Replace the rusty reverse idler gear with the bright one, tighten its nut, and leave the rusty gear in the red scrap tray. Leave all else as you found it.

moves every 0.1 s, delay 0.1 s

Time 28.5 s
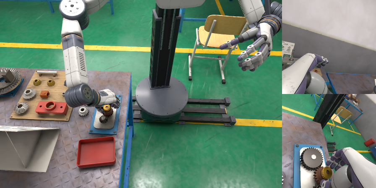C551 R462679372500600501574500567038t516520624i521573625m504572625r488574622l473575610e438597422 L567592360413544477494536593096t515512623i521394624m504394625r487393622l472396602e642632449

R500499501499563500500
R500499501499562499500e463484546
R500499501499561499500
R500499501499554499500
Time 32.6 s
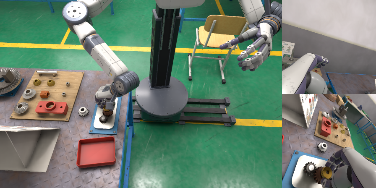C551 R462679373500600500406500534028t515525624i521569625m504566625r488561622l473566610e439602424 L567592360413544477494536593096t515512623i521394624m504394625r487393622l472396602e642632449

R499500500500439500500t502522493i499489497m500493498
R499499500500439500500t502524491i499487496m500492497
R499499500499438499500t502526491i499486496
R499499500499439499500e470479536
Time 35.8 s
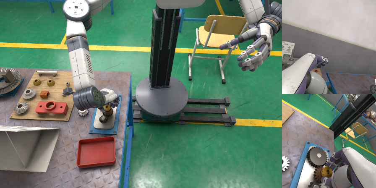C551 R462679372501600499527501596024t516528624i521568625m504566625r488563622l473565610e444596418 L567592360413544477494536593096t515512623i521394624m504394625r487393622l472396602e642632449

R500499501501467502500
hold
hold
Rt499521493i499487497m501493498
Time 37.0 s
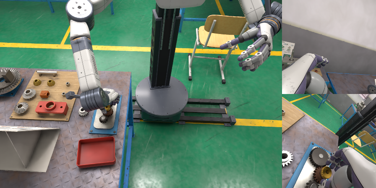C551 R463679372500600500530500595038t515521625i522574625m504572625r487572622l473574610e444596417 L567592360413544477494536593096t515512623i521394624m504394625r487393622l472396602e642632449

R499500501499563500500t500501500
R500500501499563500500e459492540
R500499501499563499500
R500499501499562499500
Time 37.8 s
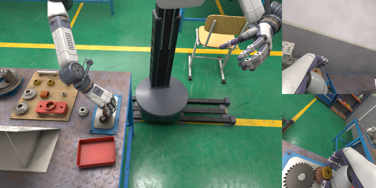C551 R462679373499600500593501464037t516521624i522573625m504573625r488574622l473576610e419589445 L567592360413544477494536593096t515512623i521394624m504394625r487393622l472396602e642632449

R501500500500533500500e493486511
R501500500499526500500
R501499500499521500500
R500500501500519500500
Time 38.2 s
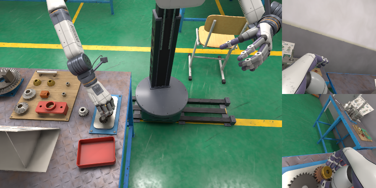C551 R462679373500600500568501427037t516521624i522573625m504573625r488574622l473576610e416584449 L567592360413544477494536593096t515512623i521394624m504394625r487393622l472396602e642632449

R501500500500520500500e499495501
R501500500500519500500
R501500500500521500500
R500500500500524500500
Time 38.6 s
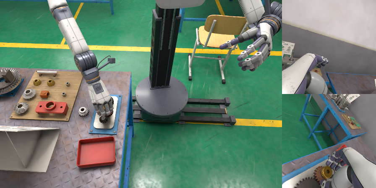C551 R462679373500600500547500412037t516521624i522573625m504573625r488574622l473576610e415583450 L567592360413544477494536593096t515512623i521394624m504394625r487393622l472396602e642632449

R500500500500528500500
R500499499499529500500
R500500499499532500500
R500500499500542500500e508509485
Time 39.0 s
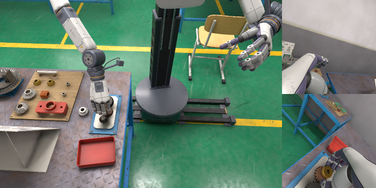C551 R462679373500600501515501401037t516521624i522573625m504573625r488574622l473576610e415585451 L567592360413544477494536593096t515512623i521394624m504394625r487393622l472396602e642632449

R501500499500554500500
R501499499500560500500
R501500499500562500500e527521462
R500501500500563501500
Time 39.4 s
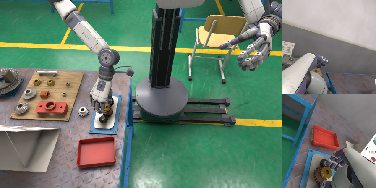C551 R463679373501600500452500412037t516521624i522573625m504573625r488574622l473576610e420590444 L567592360413544477494536593096t515512623i521394624m504394625r487393622l472396602e642632449

R501500499501564501500
R501501500501563501500e534520466
R501501500501563500500
R501500500501563500500e531515475
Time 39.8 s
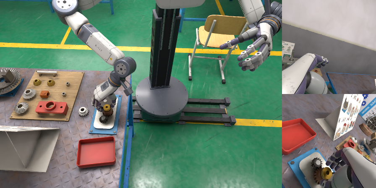C551 R462679372500600499403500477037t516521624i522573625m504573625r488574622l473576610e431598430 L567592360413544477494536593096t515512623i521394624m504394625r487393622l472396602e642632449

R501500500501559500500
R501500500501539500500
hold
hold
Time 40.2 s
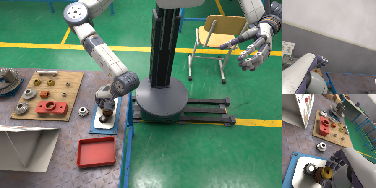C551 R463679372499600499413500549037t516521624i522573625m504573625r488574622l473576610e441604423 L567592360413544477494536593096t515512623i521394624m504394625r487393622l472396602e642632449

hold
Rt499505500i499495500m500495500r500494500l500497500
R499500500
Rt500505500i500495500m500495500r500494500l500496500
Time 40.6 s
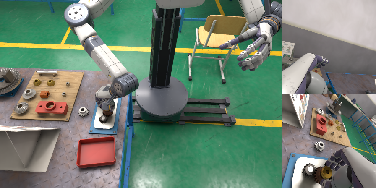C551 R463679373500600500414500551035t515522625i521572626m504572625r488572622l473575610e441604423 L567592360413544477494536593096t515512623i521394624m504394625r487393622l472396602e642632449

R499500501500499500500t500505500i500494500m500495500r500494500l500496500
R500500501500494500500t501500500i500497500m500495500r500494500l500496500
R500500500500486500500i500500499m500495500r500494500l500495500
R500500500500469500500t500509498i500495499m500499499l500493500
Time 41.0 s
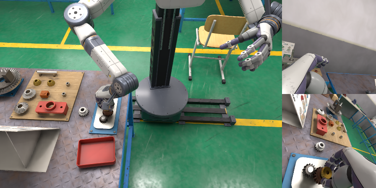C551 R462679373500600500413500549027t515525625i521568626m504566626r488564622l473570610e441604423 L567592360413544477494536593096t515512623i521394624m504394625r487393622l472396602e642632449

R500500499500452500500t500521494i500489497m500498498e479485513
R500500500500441500500t500523493i500487497m501496498
R500500500500439500500t501524492i499486496m501494498
R499500500500439500500t502526491i499485495m501493497
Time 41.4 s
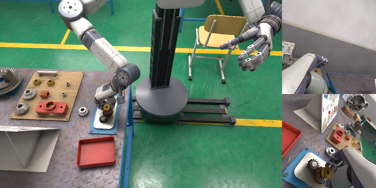C551 R463679372500600500400500495025t515527624i522567626m504566625r488560622l472563610e434599428 L567592360413544477494536593096t515512623i521394624m504394625r487393622l472396602e642632449

R499500500500438500500t503528490i499483495m500492497e468479534
R499500500500438499500
R499499500500439499500
R499500500500438499500
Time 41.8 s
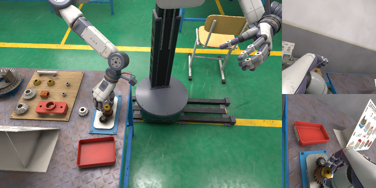C551 R463679373500600500436500423024t515528624i522567626m504566625r488560622l473563610e422592440 L567592360413544477494536593096t515512623i521394624m504394625r487393622l472396602e642632449

R499500500500440500500e483481528
R499500500500452499500
R500500500500466499500
R500500500500474499500e498491502
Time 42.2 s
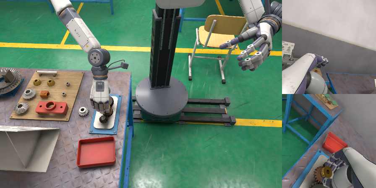C551 R462679373499600500507501400024t515528624i522567626m503566625r488560622l473563610e416586450 L567592360413544477494536593096t515512623i521394624m504394625r487393622l472396602e642632449

R500500500500475499500
R500500500500476499500
R500500500500478500500
R500500500500480501500
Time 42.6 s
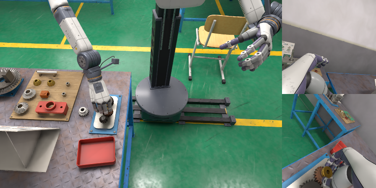C551 R462679373500600500541500409024t515528624i522567626m503566625r488560622l473563610e415582450 L567592360413544477494536593096t515512623i521394624m504394625r487393622l472396602e642632449

R500500500500481501500
R500500500500482500500
R500500500500482500500
R500500500500481500500e501511500
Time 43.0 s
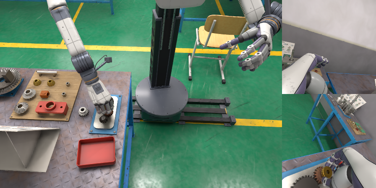C551 R462679373500600500562500422024t515528624i522567626m503566625r488560622l473563610e416581449 L567592360413544477494536593096t515512623i521394624m504394625r487393622l472396602e642632449

R500500500500477500500
R500500500501468500500e505522496
R500500500501457500500
R500500500500449500500
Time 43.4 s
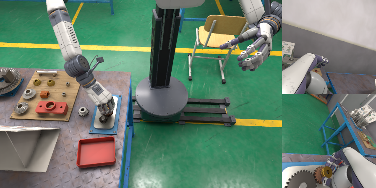C551 R462679373499600500583500445024t515528624i522567626m503566625r488560622l473563610e417586448 L567592360413544477494536593096t515512623i521394624m504394625r487393622l472396602e642632449

R501500500500443500500
R501500500500439500500
R501500500500438500500e536513455
R501500500500438500500
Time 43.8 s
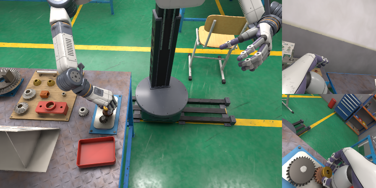C551 R462679373500600499599500515024t515528624i522567626m503566625r488560622l473563610e425595437 L567592360413544477494536593096t515512623i521394624m504394625r487393622l472396602e642632449

R501500500500438501500
R501500501500437502500e537501465
R500500501500437502500
R500499501500438502500e525491476
